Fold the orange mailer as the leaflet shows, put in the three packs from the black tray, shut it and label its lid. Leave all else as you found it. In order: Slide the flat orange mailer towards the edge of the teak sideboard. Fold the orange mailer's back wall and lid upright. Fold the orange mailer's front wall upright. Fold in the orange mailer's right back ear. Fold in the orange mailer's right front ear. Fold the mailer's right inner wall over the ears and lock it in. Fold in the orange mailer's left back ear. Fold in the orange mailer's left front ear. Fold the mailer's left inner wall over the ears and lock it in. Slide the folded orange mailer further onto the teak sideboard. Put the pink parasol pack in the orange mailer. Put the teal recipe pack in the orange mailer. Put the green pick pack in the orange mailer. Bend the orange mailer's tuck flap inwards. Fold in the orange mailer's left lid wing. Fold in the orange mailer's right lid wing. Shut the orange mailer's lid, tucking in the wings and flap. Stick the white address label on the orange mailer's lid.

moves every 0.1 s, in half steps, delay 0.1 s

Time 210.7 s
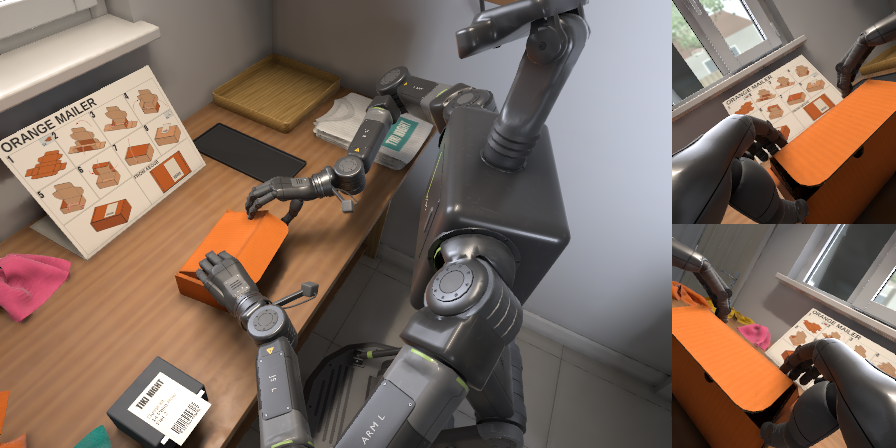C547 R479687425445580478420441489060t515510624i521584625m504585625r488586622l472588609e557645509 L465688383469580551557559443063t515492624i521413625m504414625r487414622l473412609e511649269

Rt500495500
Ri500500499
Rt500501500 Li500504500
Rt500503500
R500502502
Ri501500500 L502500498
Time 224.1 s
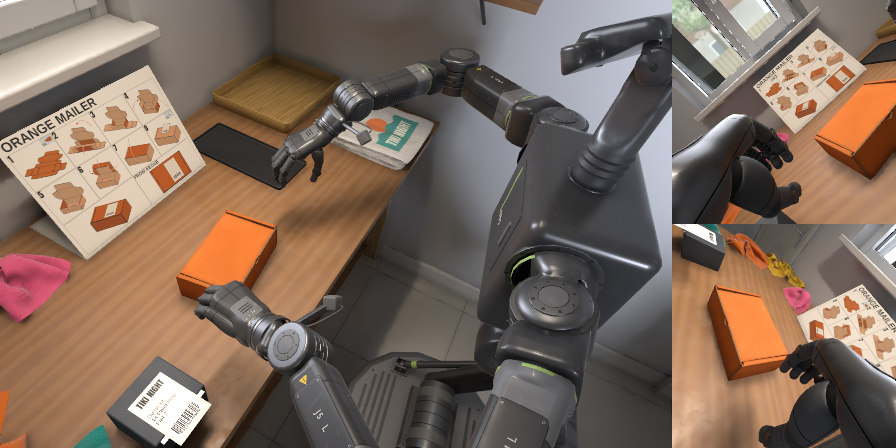C547 R495674446488599494411487457066t515506625i522587626m504588625r488588622l473590609e588625502 L472671350462588530566548442024t515473624i521434626m504434625r487433622l473431609e540623253

R440516493500494500500 L515522424510482516500
R438516495500494500500 L515522422510482516500
R436518493500494502500e446510463 L515524422512480518500
R424520491500494502500e439512453 L517528408514476520500
R414522489500492502500 L519534394516472524500
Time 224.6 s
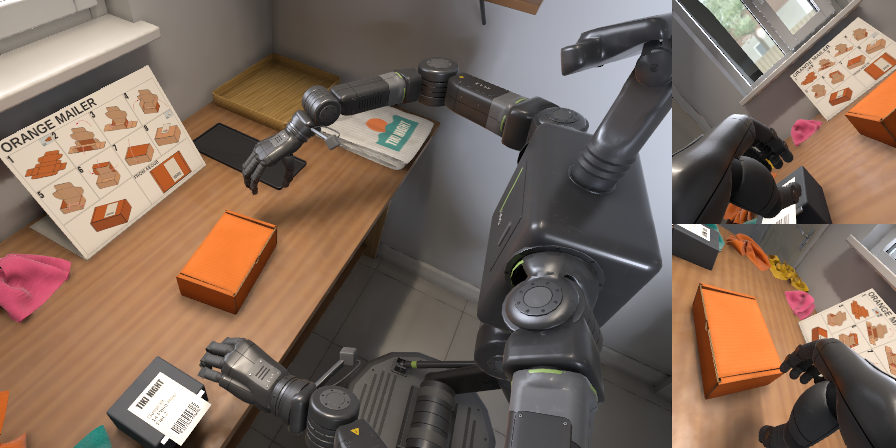C547 R478678444488599493414486452066t515506625i522587626m504588625r488588622l473590609e574628493 L475677329445578530566563459024t515473624i521434626m504434625r487433622l473431609e553617246

R432516491 L507544404516474526500
R468506494 L489556436514482524500
R494500502 L470562478510490520500
L460560510506494516500
R504498504500500500500 L466542520504498512500
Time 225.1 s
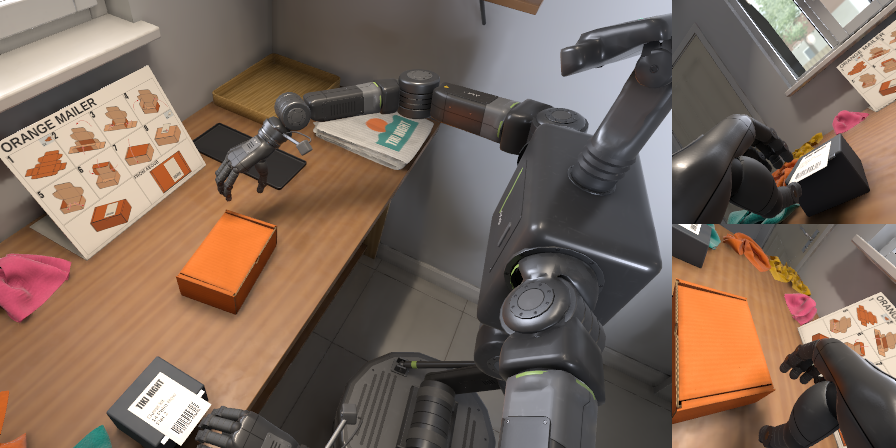C547 R465682442488599493415486448066t515506625i522587626m504588625r488588622l473590609e564631484 L473689310426561527558579479024t515473624i521434626m504434625r487433622l473431609e551622247

hold
hold
L502496500
hold
hold
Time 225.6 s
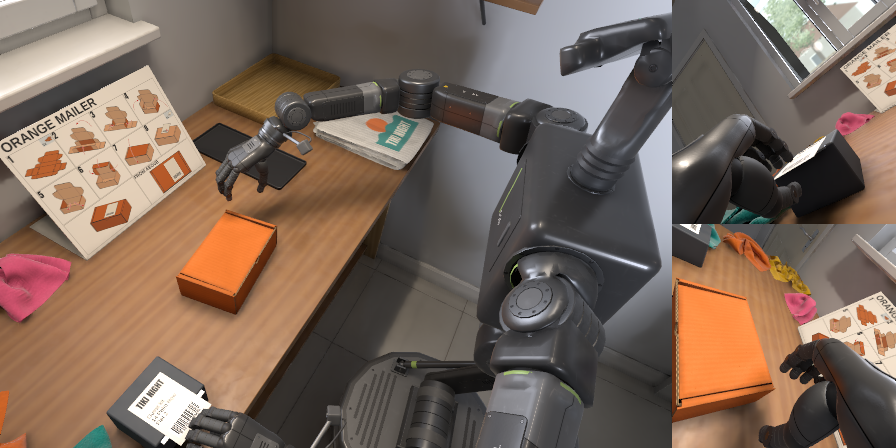C547 R465682442488599493415486448066t515506625i522587626m504588625r488588622l473590609e564631484 L468694312423557528554582481024t515473624i521434626m504434625r487433622l473431609e546629250

hold
R500500504
L502496502
R502498504
hold
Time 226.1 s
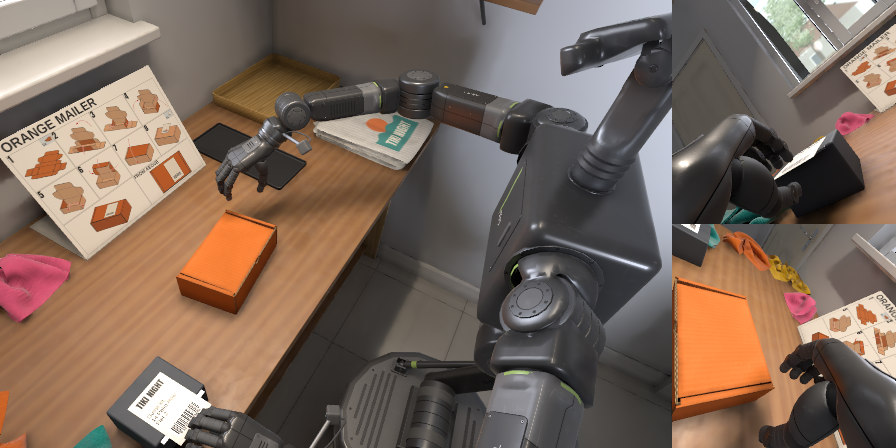C547 R465682442488599493415486448066t515506625i522587626m504588625r488588622l473590609e564631484 L468694312423557528554582481024t515473624i521434626m504434625r487433622l473431609e546629250

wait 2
Rt500502500i499498500m500497500r500497500l500497500 L492498506t500497500i500504500m500502501r500504500l500503500
Rt500504500i499496500m500495500r500495500l500496500 L482498510t500495500i500506500m500504501r500506500l500505500
Ri500496500m500495500r500495500l500495500 L474500514i500506500m500505500r500506500l500505500
Rt500503500i500496500m500495500r500495500l500495500 L476500514498502500500t500496500i500506500m500506500r500506500l500505500
Rt500503500i500496500m500495500r500495500l500495500 L480498514t500496500i500506500m500506500r500506500l500505500
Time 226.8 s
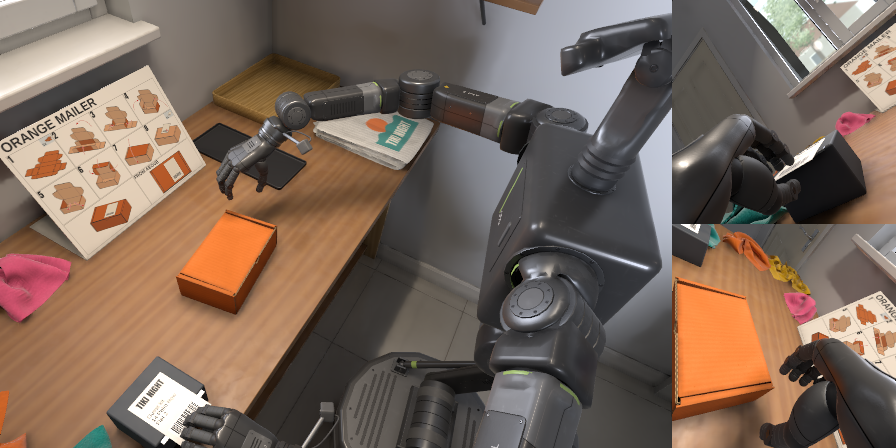C547 R465682442488599493415486448059t515509625i521584626m504583625r488583622l473586609e564631484 L465695314423557528554582481016t515469624i521439626m504437626r487438622l473435609e544631251

Rt500503500i500495500m500495500r500495500l500495500 L484496510t500496500i500507500m500506500r500506500l500505500
Rt500504500i500495500m500495500r500495500l500495500 L492496508t499496500i500507499m500506499r500506500l500505500
Rt500504500i500495500m500495500r500495500l500495500 Lt499496500i500501499m500506499r500505500l500505500
Rt500504500i500494500m500495500r500495500l500495500 Lt500499500i500503499m500501500r500505499l500506500
Rt499505500i500494500m500495500r500495500l500495500 Lt501492497i499506498m500501499r500505499l500507500
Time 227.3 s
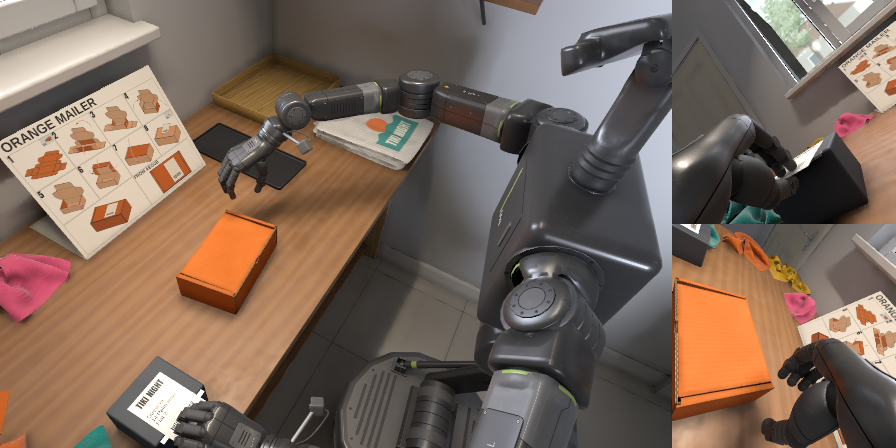C547 R465682442488599493415486448047t516514625i521577626m504575625r488576622l473577609e564631484 L461694316423557528554582480004t515465625i521446626m504446626r487447622l473443609e543632253

Rt499505500i500494500m500495500r500495500l500495500 Lt502485495i499509497m500503498
Rt500505500i500494500m500495500r500495500l500495500 Lt502482493i499510496m500504497r501503499
Rt500505500i500494500m500495500r500495500l500495500 Lt502484494m500504498r501504498
Rt500506500i500494500m500495500r500495500l500495500 Li499511496r501505498l500501500
Rt500506500i500494500m500495500r500495500l500495500
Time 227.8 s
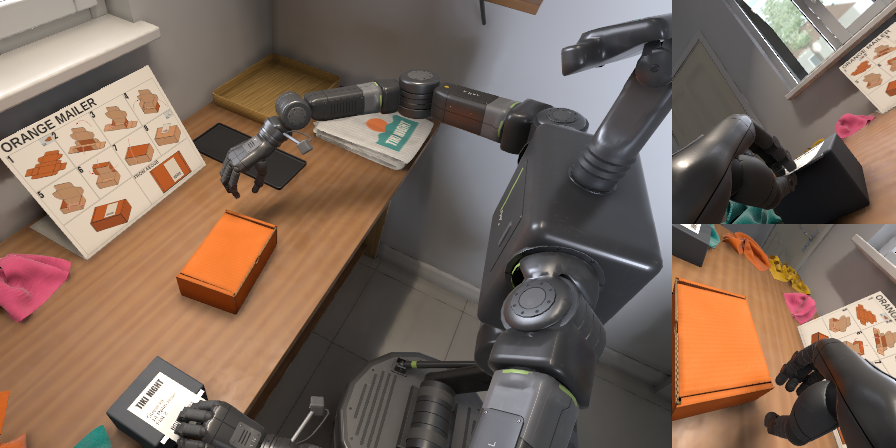C547 R465682442488599493415486448031t515521625i521567626m504567625r488568622l473569609e564631484 L461694316422557528553582480000t515461623i521447625m504446624r487449622l473450609e543632253

Rt500506500i500494500m500495500r500495500l500495500
Rt500506500i500493500m500495500r500495500l500495500 L506504498
Rt500506500i500493500m500495500r500495500l500495500 L512500496
Rt500506500i500493500m500495500r500495500l500495500 L518492492
Rt500506500i500493500m500495500r500495500l500495500 L524480490r502506497
